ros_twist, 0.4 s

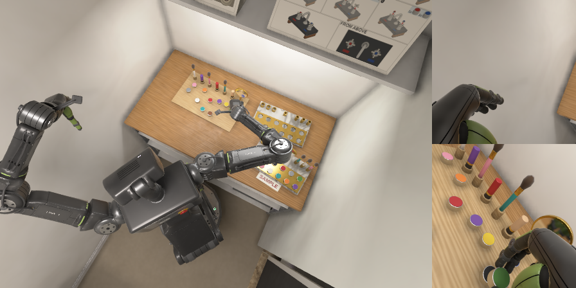R 320 -526 71, 1 0 -100, 88 -48 1, 23, tips 15 28 124, 23 66 125, 6 67 125, -10 40 58, -21 41 53. L 400 128 535, 0 0 -100, -100 0 0, 96, tips 15 12 123, 21 -106 124, 4 -106 125, -13 -107 122, -28 -104 102. Base. Camera -180 -152 1304, 28 -15 -95, -48 -88 0

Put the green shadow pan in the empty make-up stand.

right_twist: {linear: {x: -0.165, y: -0.172, z: -0.001}, angular: {x: 0.01, y: 0.00, z: -0.26}}
right_gripper: {position: 0.009}
right_thumb: {thumb_x: 0.000, thumb_y: 0.000, thumb_z: 0.000}
right_index: {index_x: 0.000, index_y: 0.000, index_z: 0.000}
right_middle: {middle_x: 0.000, middle_y: 0.000, middle_z: 0.000}
right_ring: {ring_x: 0.000, ring_y: 0.002, ring_z: -0.004}
right_little: {little_x: -0.001, little_y: 0.002, little_z: -0.002}
left_twist: {linear: {x: 0.000, y: 0.000, z: 0.000}, angular: {x: 0.00, y: 0.00, z: 0.00}}
left_gripper: {position: 0.096}
left_thumb: {thumb_x: 0.000, thumb_y: 0.000, thumb_z: 0.000}
left_index: {index_x: 0.000, index_y: 0.000, index_z: 0.000}
left_middle: {middle_x: 0.000, middle_y: 0.000, middle_z: 0.000}
left_ring: {ring_x: 0.000, ring_y: 0.000, ring_z: 0.000}
left_little: {little_x: 0.000, little_y: 0.000, little_z: 0.000}
cmd_vel: {linear: {x: 0.000, y: 0.000}, angular: {z: 0.000}}
